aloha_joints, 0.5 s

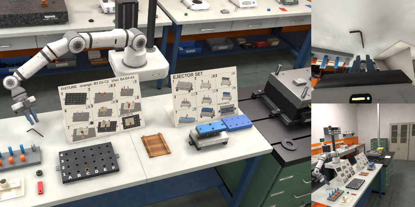R joints 73 73 44 40 77 61, 396 -637 78, 55 32 -77, -51 86 -1, 17. Torso joints 562. Base. Camera 1633 -515 1150, -71 31 -63, 34 94 8
[1.279, 1.282, 0.776, 0.695, 1.338, 1.062, 0.15, 0.562, 0.000, 0.000, 0.000]

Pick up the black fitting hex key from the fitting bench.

[1.301, 1.386, 0.708, 0.739, 1.329, 1.053, 0.15, 0.562, 0.000, 0.000, 0.000]
